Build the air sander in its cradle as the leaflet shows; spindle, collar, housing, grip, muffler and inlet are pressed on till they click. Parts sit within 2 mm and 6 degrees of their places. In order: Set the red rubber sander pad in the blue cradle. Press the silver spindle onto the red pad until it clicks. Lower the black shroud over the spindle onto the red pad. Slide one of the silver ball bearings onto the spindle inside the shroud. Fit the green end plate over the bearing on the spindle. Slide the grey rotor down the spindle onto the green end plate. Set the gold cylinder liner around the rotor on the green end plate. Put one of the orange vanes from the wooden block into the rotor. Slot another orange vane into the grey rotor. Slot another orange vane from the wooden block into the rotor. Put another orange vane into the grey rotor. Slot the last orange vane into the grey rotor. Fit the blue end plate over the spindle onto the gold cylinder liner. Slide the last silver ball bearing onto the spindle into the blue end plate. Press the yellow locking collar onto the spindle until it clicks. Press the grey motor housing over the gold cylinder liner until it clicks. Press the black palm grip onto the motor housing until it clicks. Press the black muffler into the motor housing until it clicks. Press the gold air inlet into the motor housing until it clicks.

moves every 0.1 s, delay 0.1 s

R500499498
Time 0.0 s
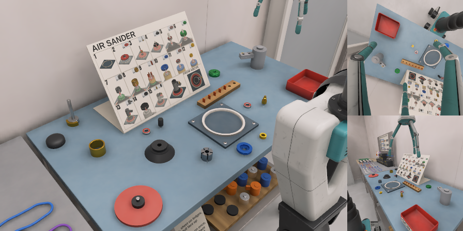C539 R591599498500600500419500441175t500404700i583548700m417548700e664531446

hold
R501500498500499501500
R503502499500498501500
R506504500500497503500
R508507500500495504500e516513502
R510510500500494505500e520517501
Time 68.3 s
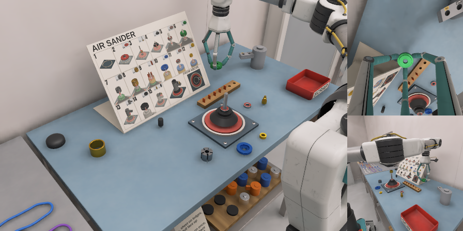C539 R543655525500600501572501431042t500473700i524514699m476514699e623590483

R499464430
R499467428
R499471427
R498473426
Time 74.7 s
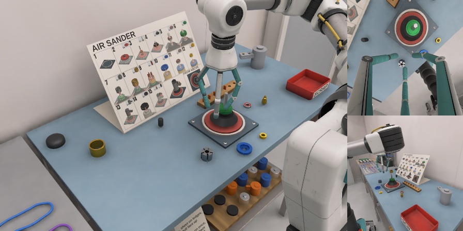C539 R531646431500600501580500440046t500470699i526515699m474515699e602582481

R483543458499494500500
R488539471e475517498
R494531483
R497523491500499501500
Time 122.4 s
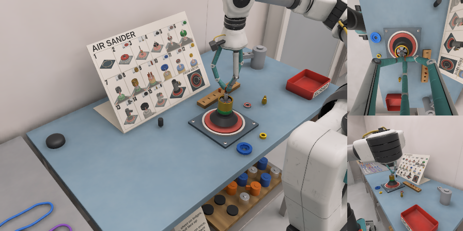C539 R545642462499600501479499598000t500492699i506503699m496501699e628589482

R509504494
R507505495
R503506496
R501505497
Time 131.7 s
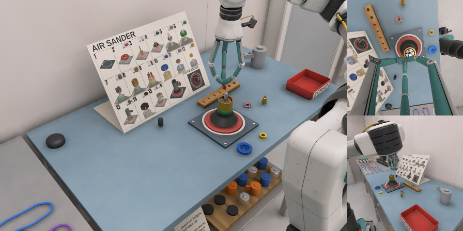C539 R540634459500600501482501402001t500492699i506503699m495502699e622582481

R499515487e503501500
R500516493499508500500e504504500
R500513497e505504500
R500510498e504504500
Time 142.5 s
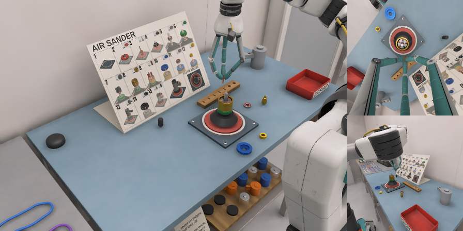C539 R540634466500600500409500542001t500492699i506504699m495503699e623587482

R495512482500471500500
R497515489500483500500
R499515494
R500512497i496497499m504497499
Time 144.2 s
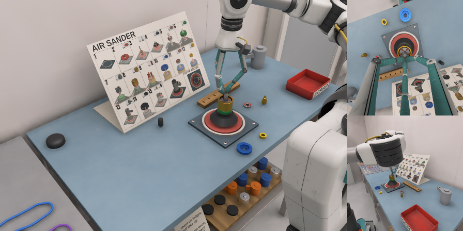C539 R541643461498600497400498509001t500492699i506503699m494503699e626593482

R499503501
R499502501
R499503500
R500504499
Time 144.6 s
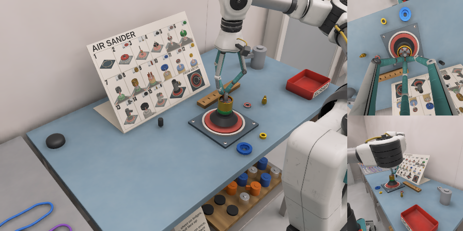C539 R541644462498600496400498509001t500492699i506503699m494503699e626594482

R500505498e504499499
R500506498e504499499
R500504498e503500499
hold
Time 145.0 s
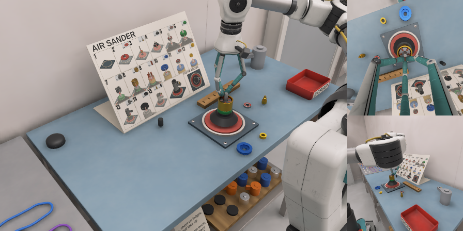C539 R541646462498600496400498509001t500492699i506503699m494503699e627594482

hold
hold
hold
Rt500501500i498498499m502499499
R500498499t500499500i500500501m500500501
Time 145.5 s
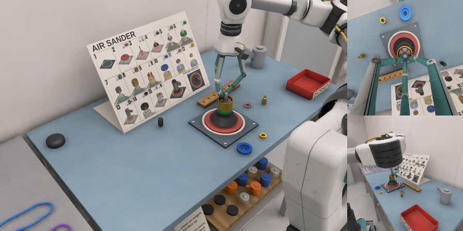C539 R541647462498600496400498509001t500492699i506503699m494503699e627594482

Ri501501500m499501500
Rt500499500i501501500m498501500
Rt500498500i502501499m498501499
Rt500497500i502501500m498501500
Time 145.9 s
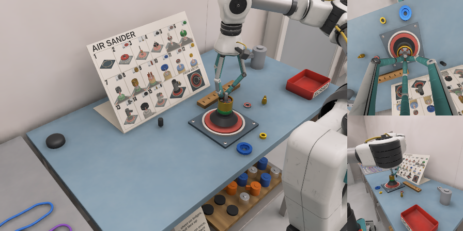C539 R541647462498600496400498509004t500491699i508504700m493504700e627594482

Ri503502500m496502500
Rt500499500m497502500
hold
hold
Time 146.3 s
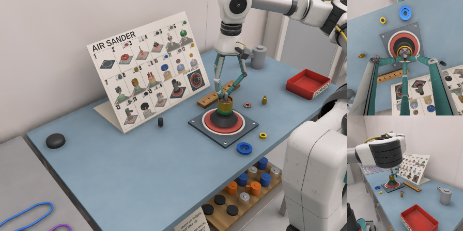C539 R541646462498600496400498509011t500488699i511506700m489506699e627594482

hold
R500488498
R500478497t500496501i503502500m497502500
R502468492500503500500t500491501i508504500m492505500
R505466485500508499500t500486501i512507500m488507500
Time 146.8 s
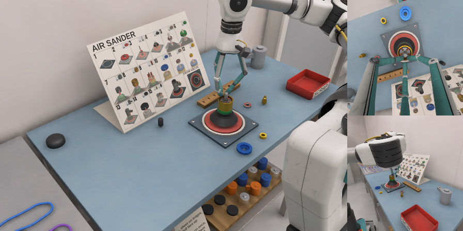C539 R541641461497600496400498509019t500484700i514508700m486508699e626592482

R509473476500514499500t500483500i515508500m486509500
R512483468501519498500t500484500i514508500m486508500
R514497462501522498500
R515507460501524498500e506497499
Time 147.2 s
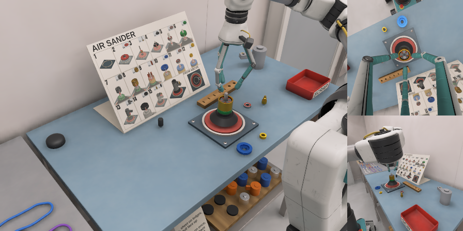C539 R544635455498600497403499524055t500466700i529517700m471517700e626589482

R516516459500525499500m499501500e508499498
R516521459500525499500
R517528458500525499500
R516534459500525499500
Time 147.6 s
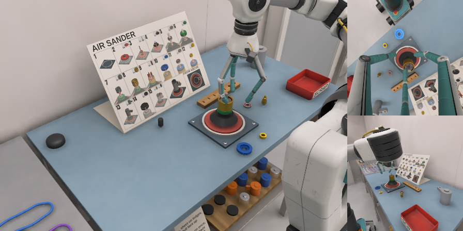C539 R550641441499600499415500552060t500463700i532518700m469518699e626588482

R515543460501524499500
R514549463501522499500
R512548470500517499500
R508542478500512500500
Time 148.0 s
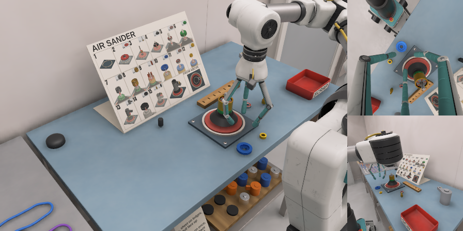C539 R555656430500600500430500571060t500463700i532518700m469518699e624593483

R505532487e504514500
R502523493500503500500
R501515496
R500510498
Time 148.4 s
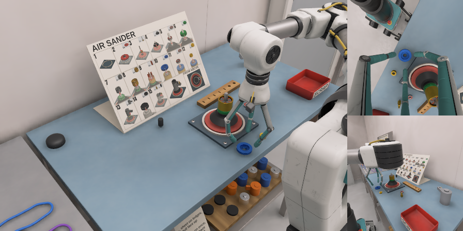C539 R556665427500600500434500575060t500463700i532518700m469518699e623597483

R500506499
R500504499
hold
hold
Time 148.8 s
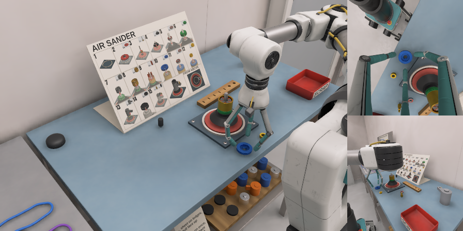C539 R556667427500600500434500575060t500463700i532518700m469518699e624598483

hold
hold
R499503498
R499508498
R499512498
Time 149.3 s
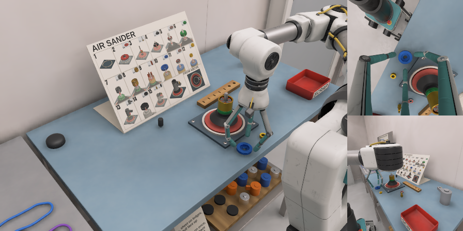C539 R556668427500600500434500575060t500463700i532518700m469518699e624599483

R500513498t500504500i497499500m502498500
R500511499t500506500i495497500m504497500
R500509499
Rt500506500i495497500m505498500
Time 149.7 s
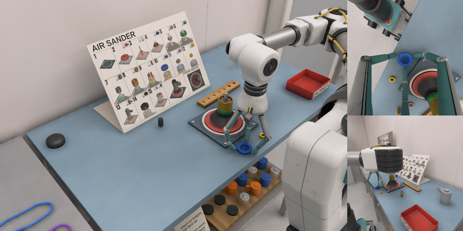C539 R556673427500600500434500575050t500469700i527515700m472516700e624601483

Rt500506500i495497500m505498500
Rt500506500i495497500m505498500
Rt500502500i499499500m501499500
Rt500506498i493496498m506496498
Rt500507498i492495498m508495498
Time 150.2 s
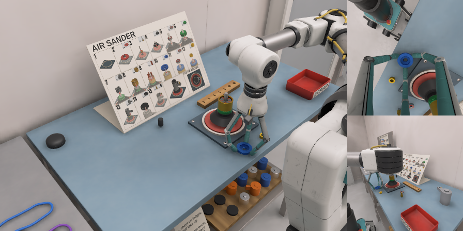C539 R556673427500600500434500575045t500472700i525514700m474515700e624601483

Ri492495497
hold
R500498498
R500490499
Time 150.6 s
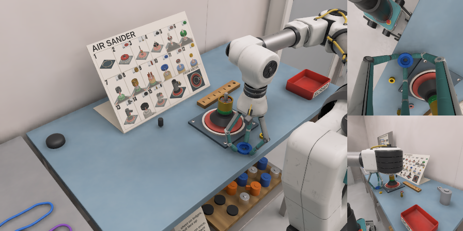C539 R556673427500600500434500575043t500473700i524514699m475515700e624601483

R499478500
R496461506
R494447513e509474498
R490440522e512472498
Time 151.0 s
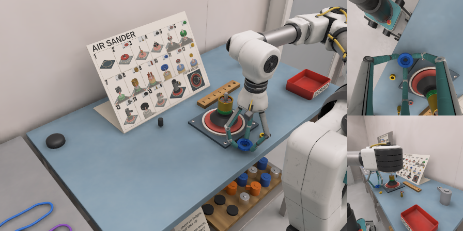C539 R555664429500600500434500575043t500473700i524514699m475515700e624597483

R487438530e510473497
R485440537e509478497
R482443543e505480497
R481449547
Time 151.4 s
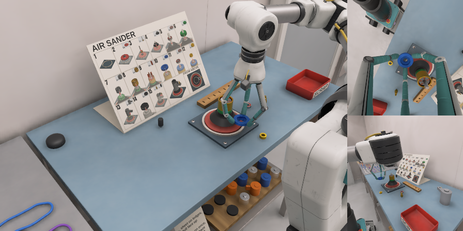C539 R551647438500600500434500575043t500473700i524514699m475515700e626589482

R480458548
R482472543
R486485535
R491497522
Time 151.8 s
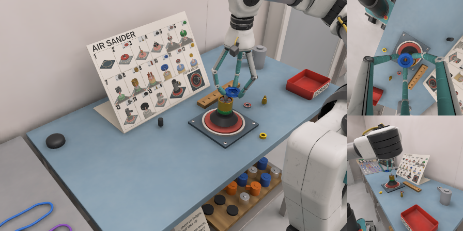C539 R545635453500600499434501575043t500473700i524514699m475515700e625586482

R495505512
R497508504
R499507501
R499505499
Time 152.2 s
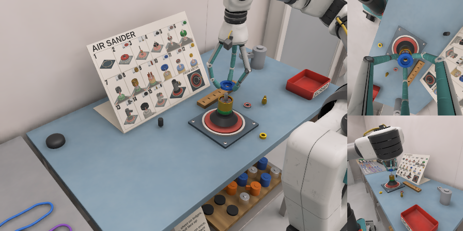C539 R543636458500600500434500575043t500473700i524514699m475515700e625587482

hold
R500501498
hold
hold
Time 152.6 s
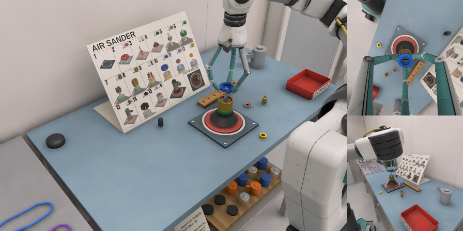C539 R543637458500600500434500575043t500473700i524514699m475515700e625587482

hold
R500504498
R500509498
R501513498
R500515498
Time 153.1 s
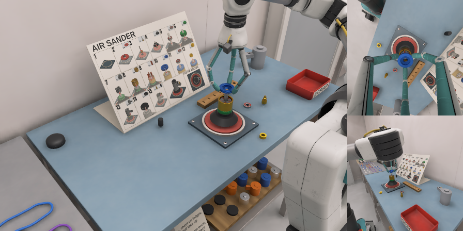C539 R543639458500600500434500575043t500473700i524514699m475515700e625588482

R500516498
R500518498i493496499m508496498
R500516499e508506500
R500512499
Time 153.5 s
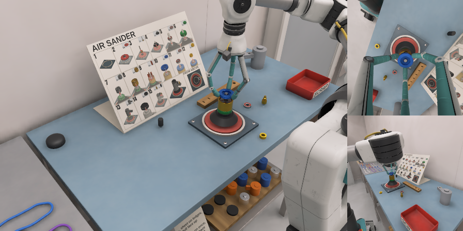C539 R543645457500600500434500575043t500473700i524514699m475515700e626591482

hold
hold
R500500498
hold
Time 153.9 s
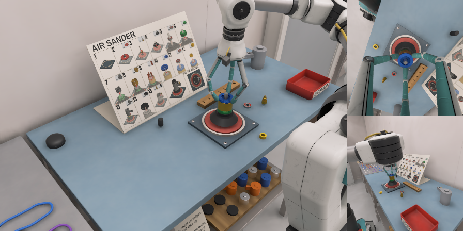C539 R543647457500600500434500575044t500473700i525515700m475515699e626591482

hold
Rt500503499i496498499m504498499
Rt500499500i500500501m500499500
Ri501500500m499500500
Rt500498500i502501500m499501500
Rt500498500i502501499m498501500
Rt500497500i502501500m498502500
Rt500495500i503501500m497502500
Rt500496500i502501500m498500500
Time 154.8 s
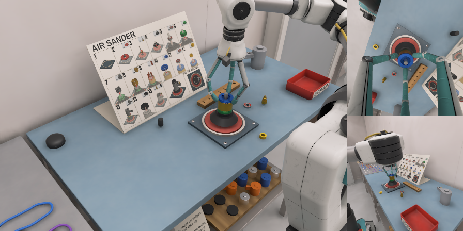C539 R543647457500600500434500575053t500468700i528516700m472518700e626591482

hold
Rm500499500
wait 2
R500489499
R500479499t500503500i497498500m503499500
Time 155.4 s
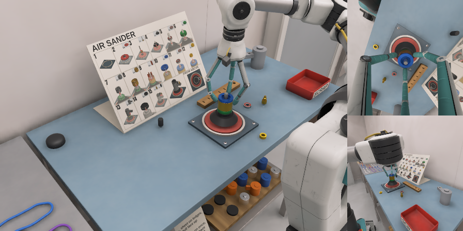C539 R543646457500600500434500575054t500466700i529517700m471517700e626591482

R501470500t500505500i495497500m504497500
R504468503t500505500m504497500
R513476512500501500500t500501500i498499500m501499500
R523489522500503500500t500509498i489494497m511494497
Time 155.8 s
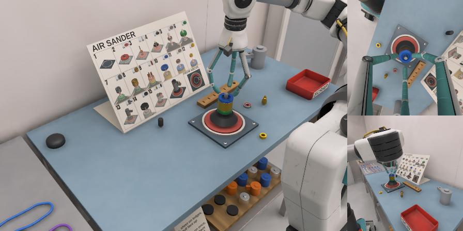C539 R545638459500600500434500575044t500471700i525514700m475514700e627588482

R534505532500504500500t500502500i498499500m502499500
R540520539500504500500t500507499i491495498m509495498e553512487
R542532541500504500500t500497501i504502501m496502501e553517485
R541540540500504500500m497502501e551518483
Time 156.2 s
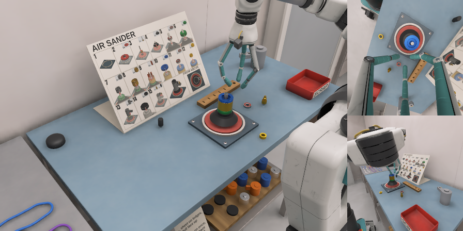C539 R556642471500600500437500578030t500477699i518510698m482510698e642591479

R537547536501504500500i505503501e546520483
R532550531501503499500e536518485
R523546521501502499500e528515488
R515539513
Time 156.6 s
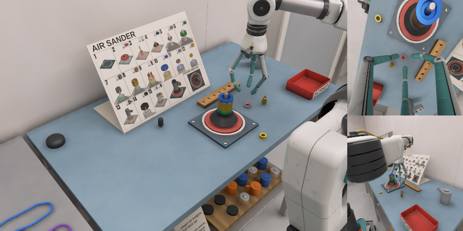C539 R566658482500600500440500580039t500474699i522513699m477513700e654597475

R507529506501501500500
R504521502
R501514500
R500509499
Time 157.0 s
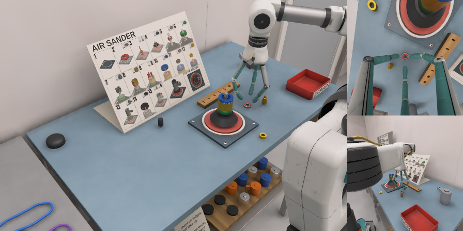C539 R568666484500600500441500581039t500474699i522513699m477513700e656599473

R500505499
R500503498
R500501498
hold
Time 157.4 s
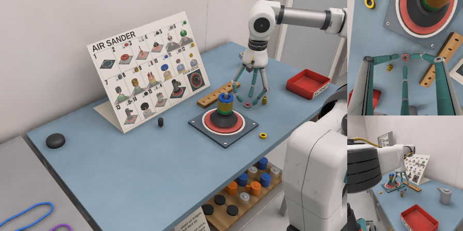C539 R568668484500600500441500581039t500474699i522513699m477513700e656600473

hold
hold
R500505498
R500512498
R500515498
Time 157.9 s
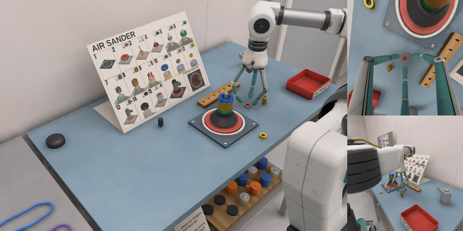C539 R568670483500600500441500581039t500474699i522513699m477513700e656600473

R500514499
R500509499
hold
hold
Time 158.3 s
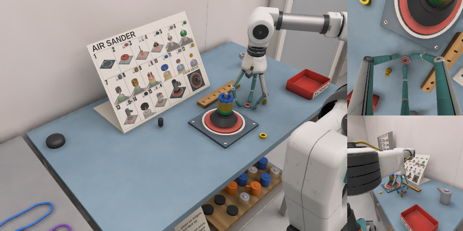C539 R568674484500600500441500581039t500474699i522513699m477513699e656601473

Rt500503500i498499500m502499500
Rt500505500i496498500m504498500
hold
Rt500505500i496498500m504498500
Rt500505500i496498500m504498500
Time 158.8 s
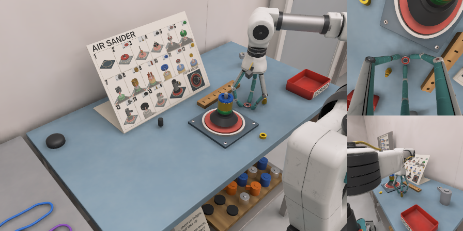C539 R568674483500600500441500581031t500478699i519511699m481511699e656601473

Rt500505500m504498500
Rt500505500i496498500m504498500
Rt500501500i499499500m501499500
Rt500504498i495497498m505497498
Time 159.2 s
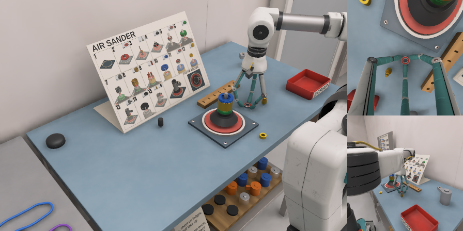C539 R568673483500600500441500581025t500482700i516510700m483510700e656601473

R499498499
R499489498t500505498i494496498m506496498
R498477496m506497499
R493460492
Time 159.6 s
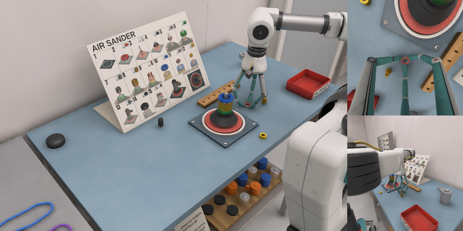C539 R568672483500600500441500581024t500483699i516509699m483510699e656601473

R487447486
R479439479e479482510
R473437473e472478512
R468440467
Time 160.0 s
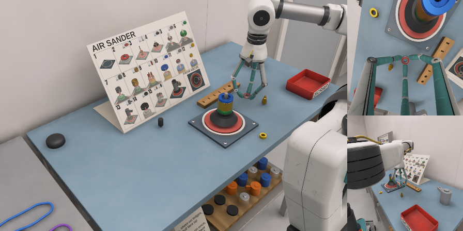C539 R564657479500600500441499581024t500483699i516509699m484510700e650596476

R464444462
R461451459
R460459458
R464472462
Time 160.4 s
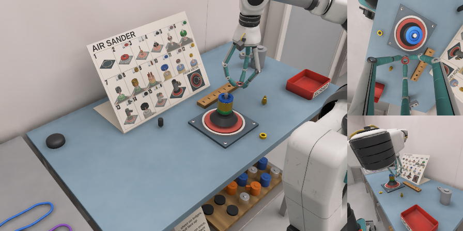C539 R551638466500600501441500581024t500483699i516509699m484510700e635588480

R470484468499500500500
R480497478
R489505487
R495508493
